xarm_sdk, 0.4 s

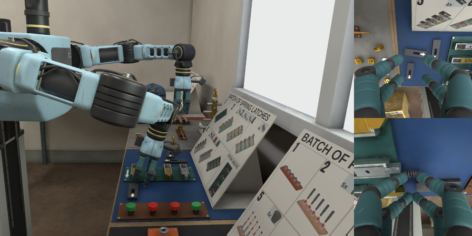R 359 -75 32, -30 1 -96, -4 -100 1, 12, tips 19 -16 131, 19 13 131, -19 5 131, -19 -7 131. L 508 197 190, 0 0 -100, 0 -100 0, 30, tips 18 23 131, 19 -23 131, -19 -23 131, -19 23 131. Base. Camera 371 -888 419, 11 97 -24, 99 -10 4
right.set_servo_cartesian([359.1, -75.2, 32.4, 179.6, 17.2, -2.5])
right.set_gripper_position(92)
right.move_thumb(18.5, -15.5, 130.8)
right.move_index(18.6, 12.8, 130.9)
right.move_middle(-18.6, 5.4, 130.8)
right.move_ring(-18.6, -7.1, 130.8)
left.set_servo_cartesian([507.6, 196.6, 189.6, 179.8, -0.1, 0.1])
left.set_gripper_position(228)
left.move_thumb(18.5, 23.2, 131.1)
left.move_index(18.6, -22.9, 131.4)
left.move_middle(-18.6, -23.2, 131.4)
left.move_ring(-18.6, 23.2, 131.4)
base.move(0.0, 0.0, 0.0)

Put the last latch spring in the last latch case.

right.set_servo_cartesian([346.8, -45.2, 64.7, 182.5, 14.2, -1.1])
right.set_gripper_position(0)
right.move_thumb(18.5, -11.5, 129.6)
right.move_index(18.6, 6.2, 128.7)
right.move_middle(-18.6, -0.2, 128.4)
right.move_ring(-18.6, -1.4, 128.4)
left.set_servo_cartesian([507.5, 196.4, 189.9, 179.8, -0.1, 0.1])
left.set_gripper_position(231)
left.move_index(18.6, -23.5, 131.0)
left.move_middle(-18.6, -23.5, 131.4)
left.move_ring(-18.6, 23.2, 131.5)
base.move(-0.1, 0.0, 0.0)
